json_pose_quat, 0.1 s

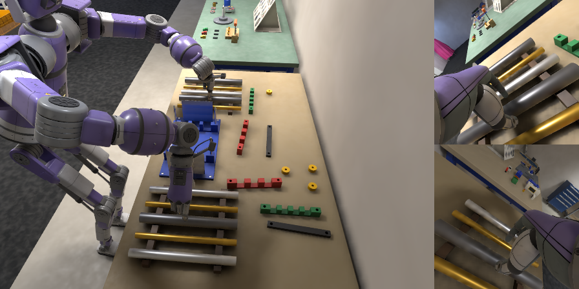R 550 -362 94, 0 0 -100, 0 -100 0, 28, tips 15 17 125, 15 77 125, 6 44 74, -10 40 66. L 550 305 54, -1 0 -100, 0 -100 0, 27, tips 15 -18 125, 15 -76 125, 6 -44 74, -10 -40 66. Base. Camera 677 -819 784, -6 73 -68, 100 8 0
{"right": {"position": [0.550, -0.362, 0.094], "rotation": [0.001, 1.000, -0.001, -0.001], "gripper": 0.028, "thumb": [0.015, 0.017, 0.125], "index": [0.015, 0.077, 0.125], "middle": [0.006, 0.044, 0.074], "ring": [-0.010, 0.040, 0.066]}, "left": {"position": [0.550, 0.305, 0.054], "rotation": [0.001, 1.000, -0.001, -0.003], "gripper": 0.027, "thumb": [0.015, -0.018, 0.125], "index": [0.015, -0.076, 0.125], "middle": [0.006, -0.044, 0.074], "ring": [-0.010, -0.040, 0.066]}, "base": [0.000, 0.000, 0.000]}

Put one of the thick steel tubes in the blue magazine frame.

{"right": {"thumb": [0.015, 0.017, 0.124], "index": [0.016, 0.077, 0.125], "ring": [-0.010, 0.040, 0.067]}, "left": {"position": [0.550, 0.305, 0.036], "rotation": [0.001, 1.000, -0.002, -0.001], "gripper": 0.019, "thumb": [0.015, -0.023, 0.125], "index": [0.015, -0.071, 0.125]}}
